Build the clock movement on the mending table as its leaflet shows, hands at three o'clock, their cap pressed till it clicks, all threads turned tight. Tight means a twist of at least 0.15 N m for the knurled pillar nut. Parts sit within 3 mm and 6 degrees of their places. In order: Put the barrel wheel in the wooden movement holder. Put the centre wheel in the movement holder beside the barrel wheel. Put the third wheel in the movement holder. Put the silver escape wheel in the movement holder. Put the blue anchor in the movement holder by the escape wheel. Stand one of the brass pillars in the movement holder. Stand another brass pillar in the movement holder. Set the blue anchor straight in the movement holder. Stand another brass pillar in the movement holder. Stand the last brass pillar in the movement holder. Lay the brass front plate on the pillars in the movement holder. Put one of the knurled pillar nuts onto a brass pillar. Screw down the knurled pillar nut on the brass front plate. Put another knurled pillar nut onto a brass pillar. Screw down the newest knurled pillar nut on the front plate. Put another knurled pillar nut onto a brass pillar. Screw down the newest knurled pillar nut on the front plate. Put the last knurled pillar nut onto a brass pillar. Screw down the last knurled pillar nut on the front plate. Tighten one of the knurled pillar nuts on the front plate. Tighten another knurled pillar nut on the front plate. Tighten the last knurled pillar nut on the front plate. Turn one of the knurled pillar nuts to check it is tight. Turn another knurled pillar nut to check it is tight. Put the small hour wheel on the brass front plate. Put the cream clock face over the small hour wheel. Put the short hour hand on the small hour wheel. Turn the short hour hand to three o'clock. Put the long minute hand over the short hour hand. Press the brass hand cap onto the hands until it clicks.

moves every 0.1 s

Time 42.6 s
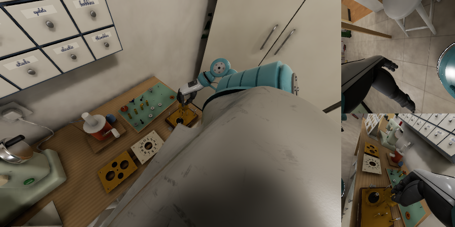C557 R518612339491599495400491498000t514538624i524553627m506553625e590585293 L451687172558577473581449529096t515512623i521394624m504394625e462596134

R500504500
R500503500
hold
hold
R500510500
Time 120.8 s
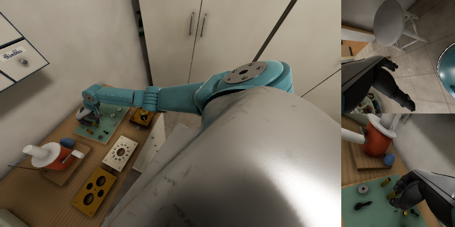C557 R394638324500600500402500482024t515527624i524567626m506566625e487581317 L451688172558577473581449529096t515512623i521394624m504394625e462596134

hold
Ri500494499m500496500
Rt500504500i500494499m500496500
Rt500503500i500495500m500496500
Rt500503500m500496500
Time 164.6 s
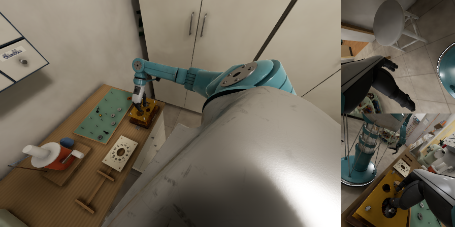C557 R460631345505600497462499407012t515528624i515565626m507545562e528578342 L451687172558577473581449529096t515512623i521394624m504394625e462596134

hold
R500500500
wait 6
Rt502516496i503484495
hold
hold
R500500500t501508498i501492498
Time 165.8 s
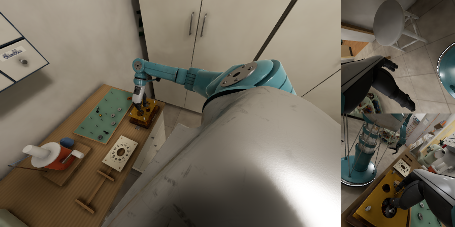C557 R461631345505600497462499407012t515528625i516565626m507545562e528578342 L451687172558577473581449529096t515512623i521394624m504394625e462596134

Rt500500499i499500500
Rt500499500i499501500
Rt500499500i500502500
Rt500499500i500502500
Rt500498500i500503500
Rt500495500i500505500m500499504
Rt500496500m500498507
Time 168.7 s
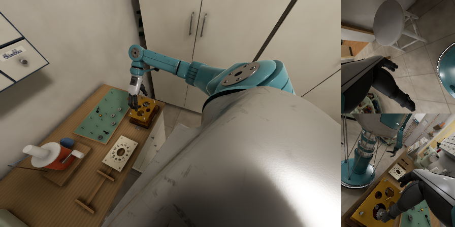C557 R461616345505600497462499407091t515491624i523603625m505593625e529574345 L451687172558577473581449529096t515512623i521394624m504394625e462596134

hold
hold
hold
hold
R498492501500502500500t500505501i500498500m500498500
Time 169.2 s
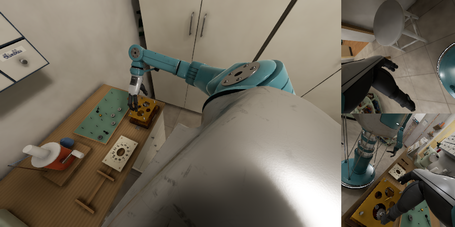C557 R461616345505600497462499408096t515488623i524605625m506606625e529574345 L451687172558577473581449529096t515512623i521394624m504394625e462596134

R494486501500505500500t500511501i500493501m500493500
R488489503500510500500t500516501i500488500m500488500
R483498503500515500500t500513500i500492499m500488500
R480506504501518500500t499512500m500488500
R479510504501519500500t499513500i500494499m500488500
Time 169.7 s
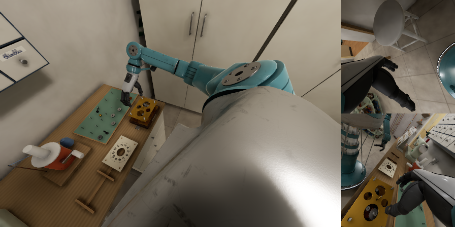C557 R453614347504600497441500419068t515507624i524592625m506590625e527574345 L451687172558577473581449529096t515512623i521394624m504394625e462596134

R478511504501519501500t500514500i500489500m500488500
R479511504501519501500t500513500i500487500m500488500
R479511504501519501500i500488500m500488500
R479511505501518501500t500502500i500489500m500495500e496503497
R478511504501518501500t500501500i500495500m500495500
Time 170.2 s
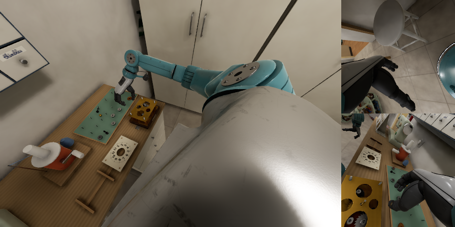C557 R442619349502600497419500441038t515521624i524575625m506575625e525577343 L451688172558577473581449529096t515512623i521394624m504394625e462596134

R478510504501519500500t500498500i501500500m501500500
R479511504501519500500t500504499i500499499m500497499
R479511504501519501500t500501500i500498500m500498500
R479511504501518501500t500504500m500498500
R479511504502518500500t501508499i499496500m500496500
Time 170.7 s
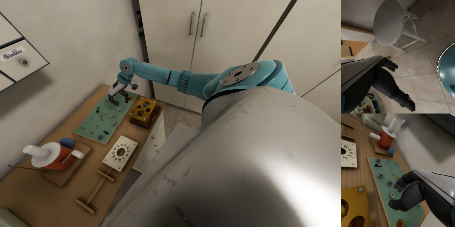C557 R430626351501600498403500475033t515523624i524572625m506572625e520580340 L451688172558577473581449529096t515512623i521394624m504394625e462596134

R479511504502519500500t500501500i500499500m500499500
R479512504501519501500t500498500
R480516504501517501500
R483520503501515500500
R489521502501510500500m500501500
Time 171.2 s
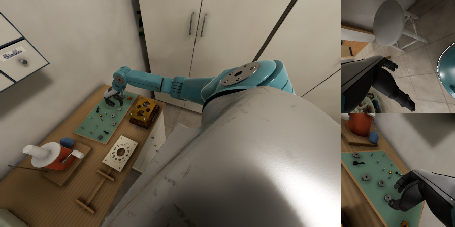C557 R420634353501600499400501506032t515523624i524571625m506571625e513583335 L451688172558577473581449529096t515512623i521394624m504394625e462596134

R495519501
R499512500
hold
hold
hold
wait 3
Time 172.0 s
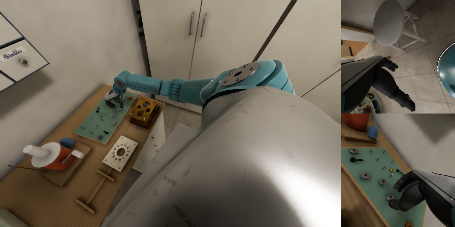C557 R419638353500600500400500507033t515523624i524571625m506571625e511585333 L451688172558577473581449529096t515512623i521394624m504394625e462596134

R500507501
R501514502500501501500
R500516501
R500512500
R500507500
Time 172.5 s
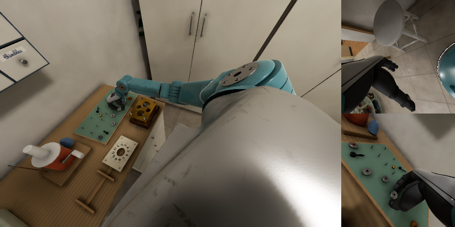C557 R419644353500600499400500508033t515523624i524571625m506571625e511586331 L451688172558577473581449529096t515512623i521394624m504394625e462596134

hold
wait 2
Rt500504500i500496500m500496500
hold
Rt500504500i500496500m500496500
Rt500503500i500496500m500496500
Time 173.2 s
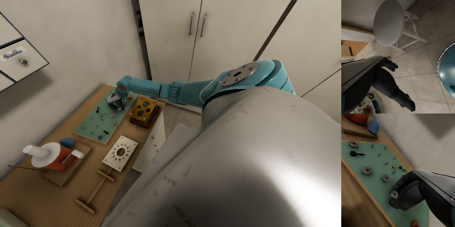C557 R419644354500600500400500508026t515526624i524567625m506568625e510586331 L451688172558577473581449529096t515512623i521394624m504394625e462596134

Rt500503500i500496500m500496500
Rt500503500i500496500m500496500
Rt500503500i500495500m500496500
Rt500503500i500495500m500496500
Rt500499500i500501500m500496500
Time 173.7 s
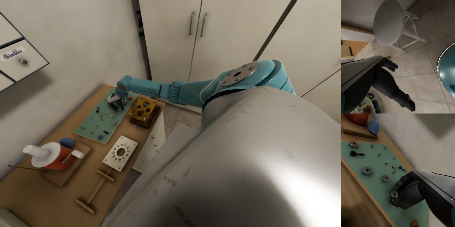C557 R419644354500600500400500508017t515529624i524562626m506562625e510586331 L451688172558577473581449529096t515512623i521394624m504394625e462596134

Ri500501500m500495500
Rt500503499i500497499m500500499
Rt501510498i499494499m500498499
Rt501511498i499494499
Rt501511498i499494499m500497499
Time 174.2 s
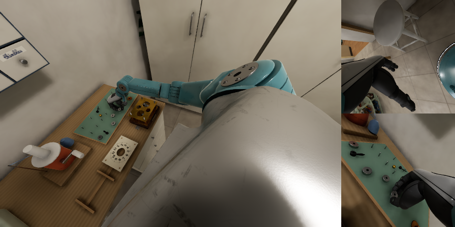C557 R419644354500600500400500508015t515531624i524562626m506560625e510586331 L451688172558577473581449529096t515512623i521394624m504394625e462596134

Rt501511497i499493498
Rt501512497i499492498m500495498
Ri498491497
Rt502512497
hold
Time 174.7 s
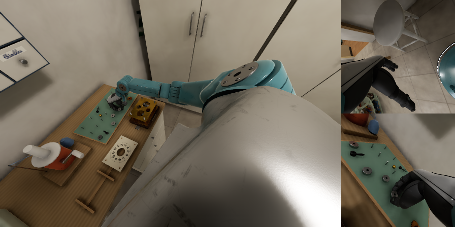C557 R419644354500600500400500508014t515531624i524561626m506559625e510586331 L451688172558577473581449529096t515512623i521394624m504394625e462596134

hold
R501489500
R504477501
R515470504
R526470507
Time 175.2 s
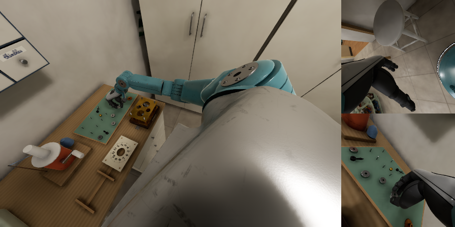C557 R422637354499600500400499508014t515531624i524561626m506559625e515585334 L451688172558577473581449529096t515512623i521394624m504394625e462596134

R536473510t502513496
R540475511t503515495i498491497m499495498
R541477511t503516495i498490497m499494498
R541477511
R539478511500499499500
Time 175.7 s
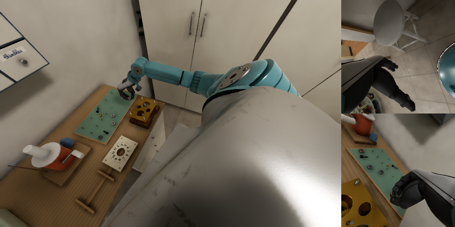C557 R442623360499600500400499508013t515531624i524561626m506559625e535580341 L451688172558577473581449529096t515512623i521394624m504394625e462596134

R536481510
R529491508
R522501506499500500500
R512510503
R505513501
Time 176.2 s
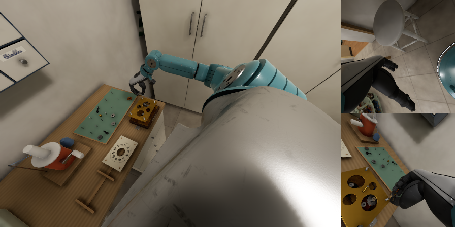C557 R456620364500600500400500508013t516531624i524561626m506559625e548575343 L451688172558577473581449529096t515512623i521394624m504394625e462596134

R501510500
hold
hold
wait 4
R500501501499500501500
R500502502498500501500t501515495i498489496
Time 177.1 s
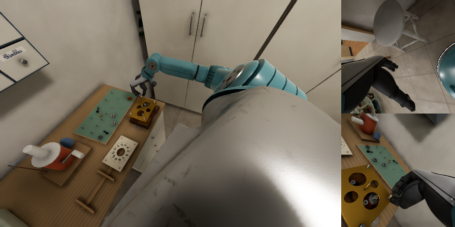C557 R456623364499600499400499508013t516531624i524561626m506559625e549576343 L451688172558577473581449529096t515512623i521394624m504394625e462596134

R501504501
R500504500
R500505500
R500506500
hold
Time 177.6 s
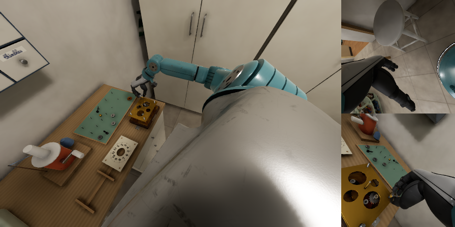C557 R456624364499600498400499508013t515531624i524560626m506559625e548577342 L451688172558577473581449529096t515512623i521394624m504394625e462596134

R501503499500500500500
hold
hold
R501501499
R501498499
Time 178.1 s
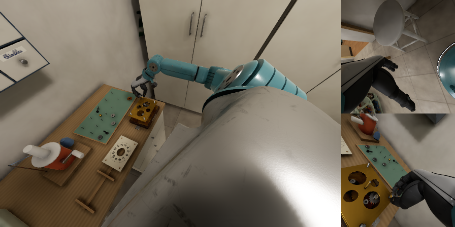C557 R456624364498600498400498508013t514531624i524560626m506559625e549577342 L451688172558577473581449529096t515512623i521394624m504394625e462596134

R500496500
R500494500
hold
R500498500
hold
hold
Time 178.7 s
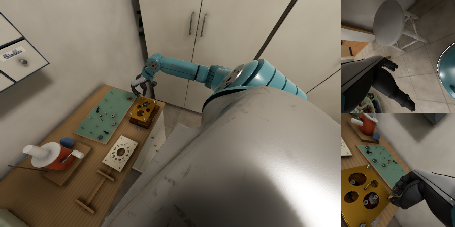C557 R456623364499600498400499508013t514531624i524560626m506559625e549576343 L451688172558577473581449529096t515512623i521394624m504394625e462596134

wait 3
R500501500501500502500
R500502499502500503500
R500504499
R500505500
R500506500
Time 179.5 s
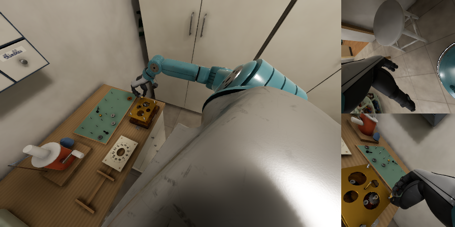C557 R456624364496600500400496508013t514531624i524560626m506559625e550577342 L451688172558577473581449529096t515512623i521394624m504394625e462596134

R500506500
hold
Rt504515496m501495498
hold
hold
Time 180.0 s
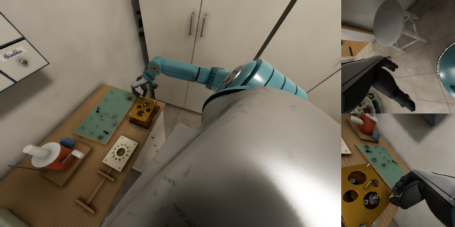C556 R456625364496600500400496508013t515531624i524560625m506559625e550577342 L451688172558577473581449529096t515512623i521394624m504394625e462596134

R500502499
R501499499
R501497499
R500495500
hold
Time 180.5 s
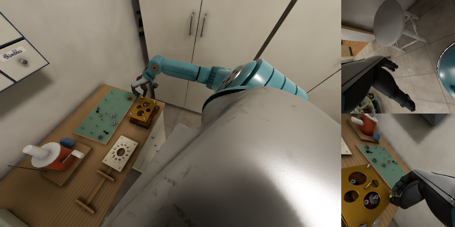C557 R456623364496600500400496508013t516531624i524560626m507559625e550576342 L451688172558577473581449529096t515512623i521394624m504394625e462596134

hold
hold
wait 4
R500502501
R500504501
R500505500
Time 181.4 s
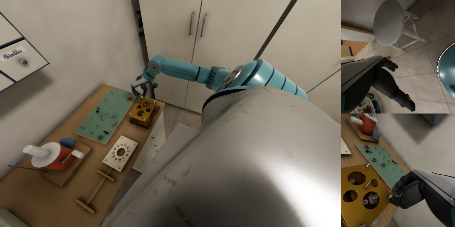C557 R456624364496600500400496508013t516531624i524560626m507559625e550577342 L451688172558577473581449529096t515512623i521394624m504394625e462596134

R500505500
R500505500
R500505500
hold
hold
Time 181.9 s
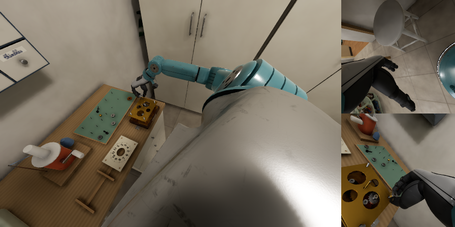C556 R456625365496600500400496508013t516531624i524560625m507558625e550577342 L451688172558577473581449529096t515512623i521394624m504394625e462596134

R500501499
R500498499t501516495m499496498
R501498499501500500500
R501499499502500500500
R501500499
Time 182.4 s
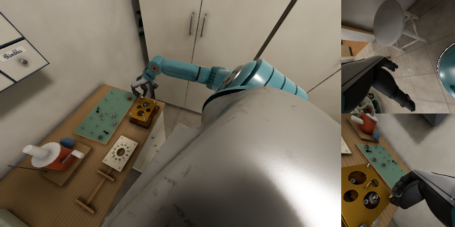C557 R456624364496600501400496508013t515531624i524560626m506559625e550577342 L451688172558577473581449529096t515512623i521394624m504394625e462596134

R500501499
R500503500
R500505500
hold
hold
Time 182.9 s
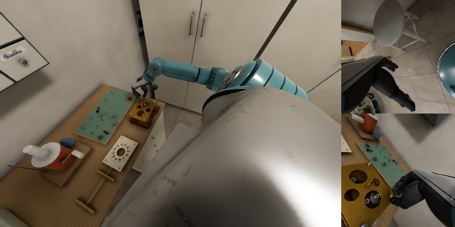C557 R456625364496600501400496508013t515531624i524560626m506559625e550577341 L451688172558577473581449529096t515512623i521394624m504394625e462596134

hold
R500505500
R500509500
R500507500
hold
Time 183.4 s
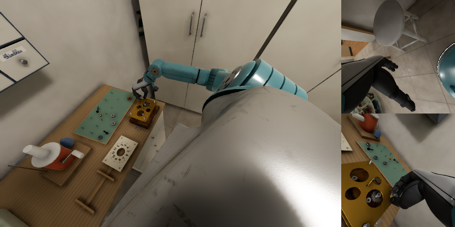C557 R456628364496600501400496508014t515530624i524561626m506559625e550578341 L451688172558577473581449529096t515512623i521394624m504394625e462596134

hold
Rt501508498i499495498m500498499
Rt500499500i500499500m500499500
Ri500501500m500501500
R500501500t500499500i500501500m500502500
R500501500t500499500i500502500m500503500
Rt500498500i500503500m500503500
Rt500491499i500510499m500510500
Rt500491500i499510500m500510501
Rt500495500i499507500m500509500
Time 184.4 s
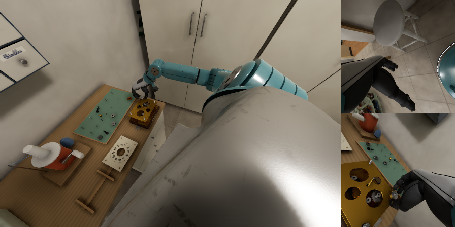C557 R456628364496600501400496508031t515522624i524570625m506568625e550578341 L451688172558577473581449529096t515512623i521394624m504394625e462596134

hold
hold
hold
R496500500500500498500
R490500501499500496500
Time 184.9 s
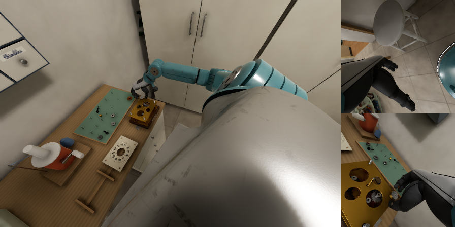C557 R456628364497600501400497508036t515521624i524572626m506573625e549578341 L451688172558577473581449529096t515512623i521394624m504394625e462596134

R488500498
R490500494
R491500492500500500500t501503500
R490500493t503506500
R487500496t503509500
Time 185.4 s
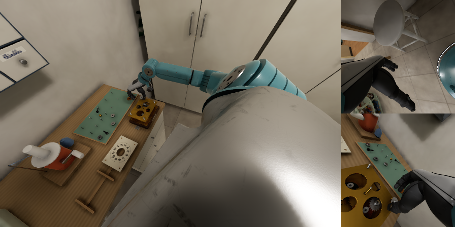C557 R451628362500600501400500507044t514513625i524572626m506573625e543580341 L450688172558577473581449529096t515512623i521394624m504394625e462596134

R486499501t502512499
R489499507500500500500t500513499
R493499511t497512498
R498500513t495507499
R503501513t494503499
